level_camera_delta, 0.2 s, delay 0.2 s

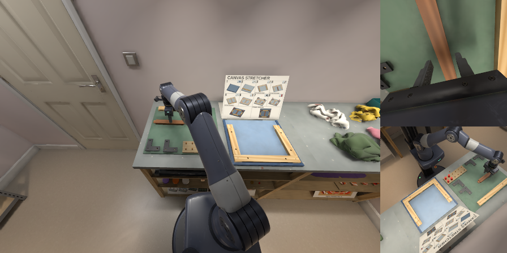R -128 619 610, -1 100 0, 4 0 100, 50. Base. Camera 681, 0 76 65, 100 0 0

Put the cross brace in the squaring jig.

R501522500 B500500500
